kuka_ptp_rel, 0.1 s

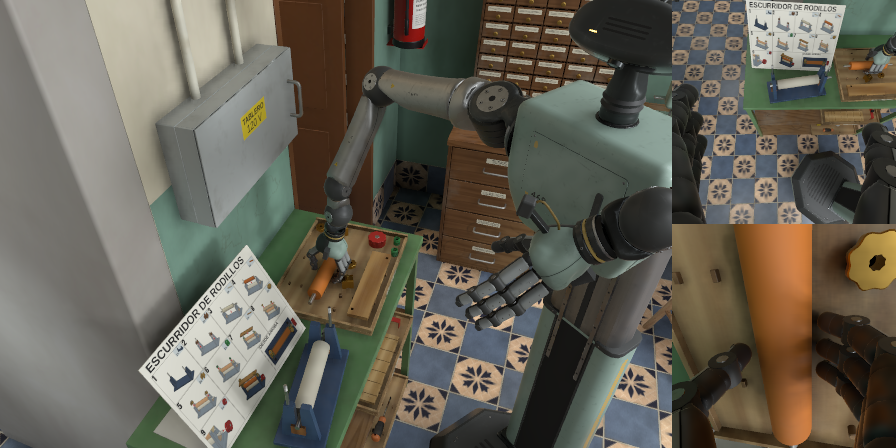R joints 57 83 -115 93 -26 -16 -32, 313 -588 39, 13 -15 -98, -61 77 -20, 53, tips 0 -36 145, 23 35 147, 0 34 147, -23 34 147. L joints 103 62 -54 142 -71 17 -143, 414 88 621, 40 -62 -68, -85 -53 -2, 126, tips 0 76 145, 23 -74 147, 0 -74 147, -23 -74 147. Torso joints 940. Base. Camera 890 467 1195, -39 -67 -63, -85 53 -3

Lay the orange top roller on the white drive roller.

R: GRIP(50.3)
R: SET_thumb({thumb_x 0.0, thumb_y 2.2, thumb_z -0.1})
R: SET_index({index_x 0.0, index_y -1.5, index_z -0.5})
R: SET_middle({middle_x 0.0, middle_y -1.8, middle_z 0.2})
R: SET_ring({ring_x 0.0, ring_y -2.3, ring_z -0.5})
